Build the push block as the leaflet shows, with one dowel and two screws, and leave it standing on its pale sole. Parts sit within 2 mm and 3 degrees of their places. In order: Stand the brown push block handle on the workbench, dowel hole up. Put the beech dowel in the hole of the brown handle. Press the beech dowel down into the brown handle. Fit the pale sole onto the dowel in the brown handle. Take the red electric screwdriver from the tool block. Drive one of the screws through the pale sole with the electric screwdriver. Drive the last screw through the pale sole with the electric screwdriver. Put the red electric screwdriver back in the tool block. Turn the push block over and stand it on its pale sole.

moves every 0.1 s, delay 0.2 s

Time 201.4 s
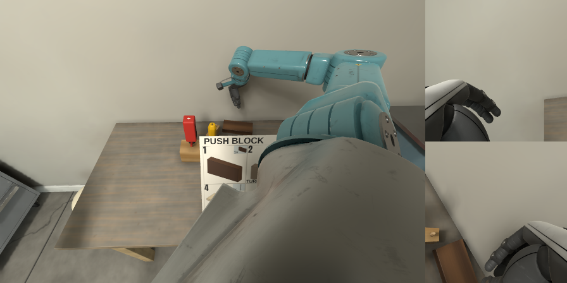C549 R523610399526595485483520596008t515537625i521559626m504561625e574546340 L377580274513586550558534426061t515491624i521415626m504415625e390551159 E445549

R501502500501501501500t500495500i500505500m500502500
R503508502502505504500t500487500i500512500m500509500
R505516503504509508500t500482500i500518500m500515500
R507524505507513512500t500480500i500519500m500518500
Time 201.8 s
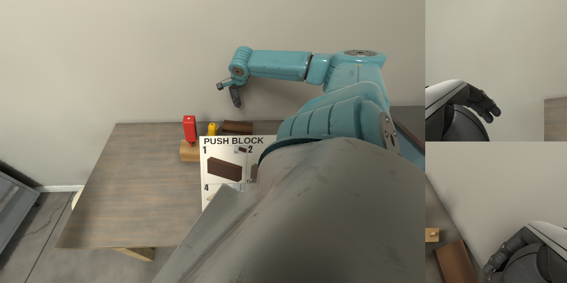C549 R524611399525596485483519597000t515540625i522554626m504556625e575546340 L377580274513586550558534426061t515491624i521415626m504415625e390551159 E445549

R509531506509516514500t500481500i500519500m500519500
R510533507509518515500t500481500i500518500m500519500
R510534506509517515500t500481500i500518500m500518500
R507538506507513512500t500483499i500516499m500516499e501518492
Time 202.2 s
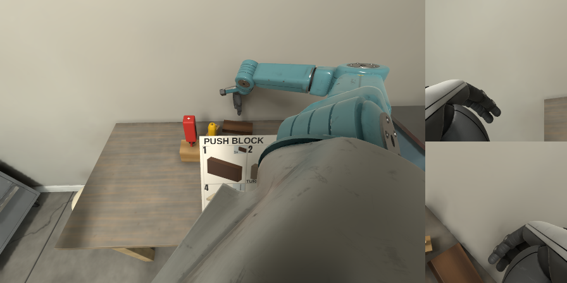C549 R526620401508599491498509600041t515519625i522575626m504575626e578552336 L377580274513586550558534426061t515491624i521415626m504415625e390551159 E445549

R504539506504509507500
R502533507502504503500m500505500
R500524505m500502500
R500512502t500499500
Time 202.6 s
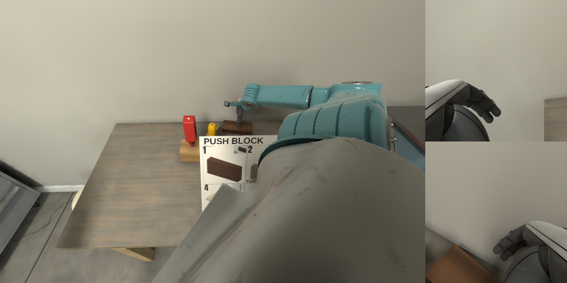C549 R528636404491600501517501598082t515499624i522595625m504595625e578560333 L377580274513586550558534426061t515491624i521415626m504415625e390551159 E445549

hold
hold
hold
Re500495503
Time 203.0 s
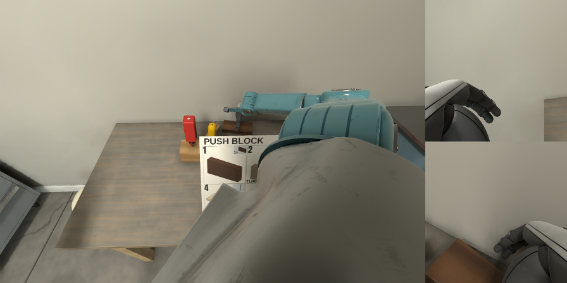C549 R528642405490599502518500598086t515496624i522597625m504597625e576564333 L377581274513586550558534426061t515491624i521415626m504415625e390551159 E445549

Re498485509
Re496478513
Re493473516
Re491476515
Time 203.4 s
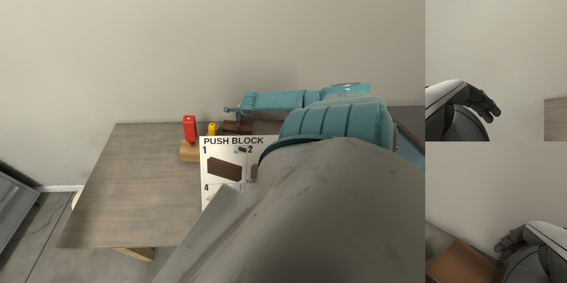C549 R528642405490599502518500598086t515496624i522597625m504597625e576561335 L377580274513586550558534426061t515491624i521415626m504415625e390551159 E445549

Re491478513
hold
hold
R500500500e499496501
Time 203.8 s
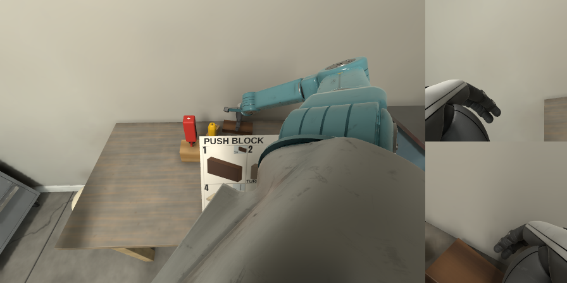C549 R528642405490599502518500598086t515496624i522597625m504597625e573551340 L377580274513586550558534426061t515491624i521415626m504415625e390550159 E445549

hold
hold
hold
R500507500
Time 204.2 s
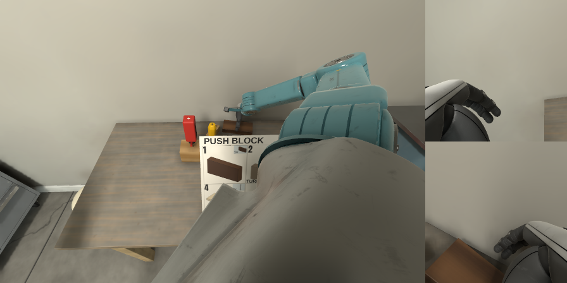C549 R528642405490599502518500598086t515496624i522597625m504597625e572549341 L377580274513586550558534426061t515491624i521415626m504415625e390550159 E445549

R500513500
R500516501
R500517501
R500516500
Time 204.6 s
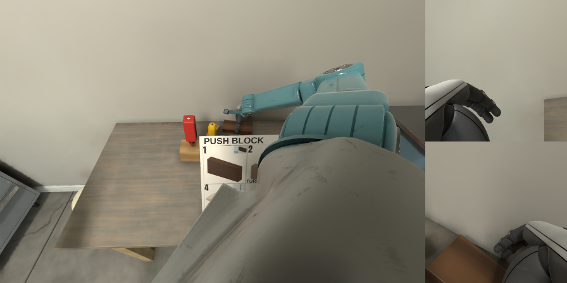C549 R528645405490599502518500598086t515496624i522597625m504597625e572554340 L377580274513586550558534426061t515491624i521415626m504415625e390551159 E445549

R500514500
R500509500
hold
hold
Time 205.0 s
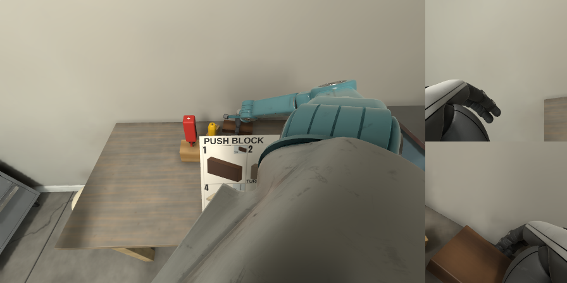C549 R528651406490599502518500598086t515496624i522597625m504597625e572562337 L377580274513586550558534426061t515491624i521415626m504415625e390550159 E445549

hold
Rt500506500i499494500m500494500
hold
Rt500506500i500494500m500494501
Rt500506500i500494500m500494501
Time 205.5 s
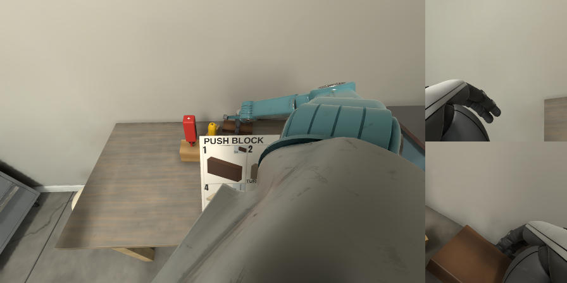C549 R528651406490599502518499598081t515499624i521594625m504596625e572563337 L377580274513586550558534426061t515491624i521415626m504415625e390551159 E445549

Rt500506500i500494500m500494501
Rt500501500i500494500
Ri500499500m500495500
Rm500495500
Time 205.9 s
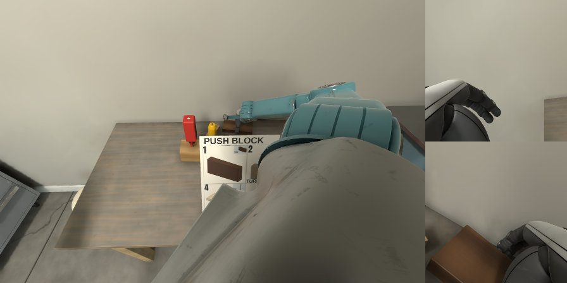C549 R528651406490599503518499598070t515504624i521587625m504592625e572563337 L377580274513586550558534426061t515491624i521415626m504415625e390551159 E445549

Rm500495500
Rm500495500
Rm500495500
Rm500495500
Rm500495500
hold
Rt500502500i500498500m500500501
Rt500515500i500491500m500496500
Rt501528498i500483499m500492499
Rt502536495i499478498m500488499
Rt502534495i499478497
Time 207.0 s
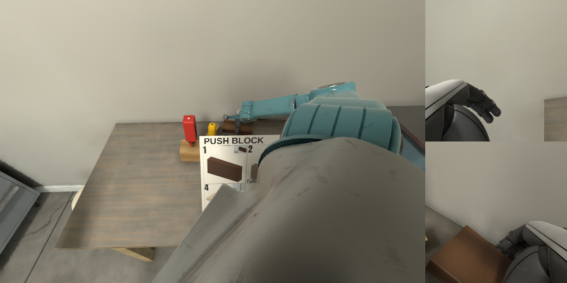C549 R528651406490599502518499598067t515504624i521586625m504587625e572563337 L377580274513586550558534426061t515491624i521415626m504415625e390550159 E445549

Rt502534494i499476497m500486498
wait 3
R500489498 L502500502499499497500
R500476498 L504501503499498494500
R496465498499498500500 L506501504499497491500
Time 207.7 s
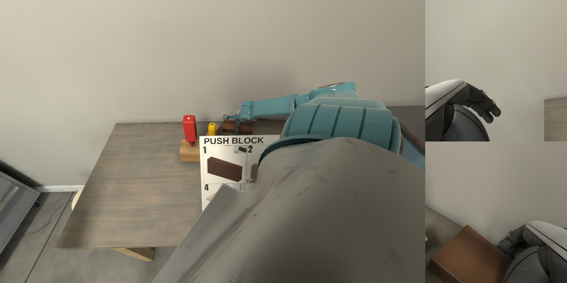C549 R528651406490599502518499598064t515507624i521585625m504586625e572563337 L377580274513586550558534426061t515491624i521415626m504415625e390551159 E445549

R491462495497495499500e483432525 L506501504498497490500
R483463493495491498500e468424527 L507501505498496489500
R475465490493484496500e463435520 L508502507498496486500
R467467486493479497500 L510503507498495484500
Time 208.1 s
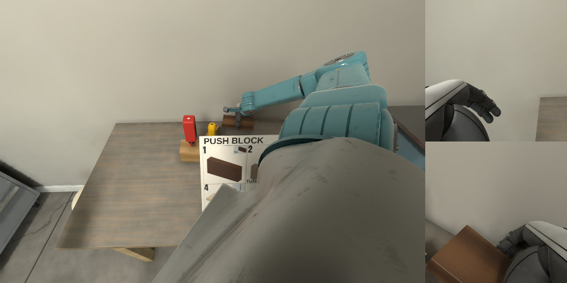C549 R526640404490600500514501599064t515507624i521585625m504586625e570545343 L379581275521585548564525428061t515491624i521415626m504415625e389551161 E445549

R465461487498480502500 L510502507497495483500
R468458488504483507500 L511503507497495483500
R471456489509486512500 L511503507497495484500
R474457490512487515500 L511503507497495484500
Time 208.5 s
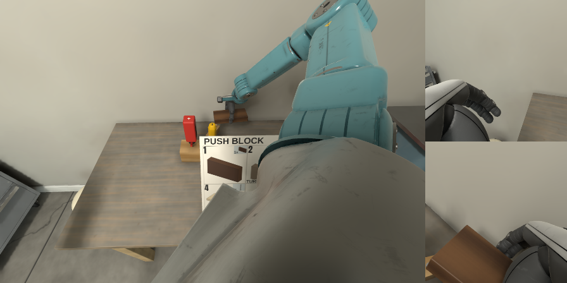C549 R514625399494599492489508599064t515507624i521585625m504586625e559522348 L384582278536580547573507432061t515491624i521415626m504415625e389551166 E445549

R473457490513488517500 L511503508498494484500
R472455490513488518500 L511503508498494483500
R471454490513488518500 L511503507497495483500
R471453491514488518500 L511503507497495483500
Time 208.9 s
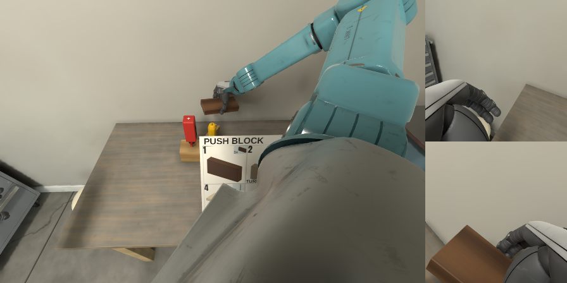C549 R502607395475597505470488595064t515507624i521585625m504586625e569517342 L389582281551572548577487438061t515491624i521415626m504415625e388553170 E445549

R471454491514487518500 L511504508497494483500
R471455491514487518500 L512504508497494483500
R467458490514488517500 L511504507498495484500
R462463488514489515500 L511503507498495484500e500503507
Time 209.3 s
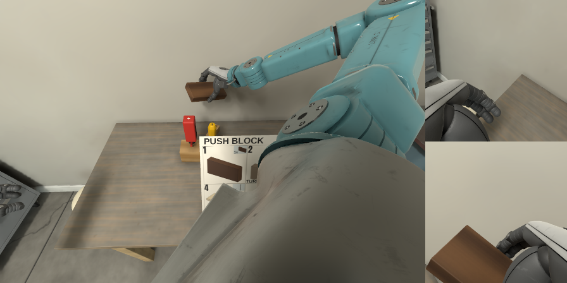C549 R489587392449585516461461583064t515507624i521585625m504586625e579521335 L394583285564559550576465445061t515491624i521415626m504415625e388555174 E445549

R457474484514491511500 L511504507497495483500e500502508
R452486481513493507500 L511504507497495483500
R451501479510496501500 L512504507497494483500
R452514477508499497500 L512504507497494483500
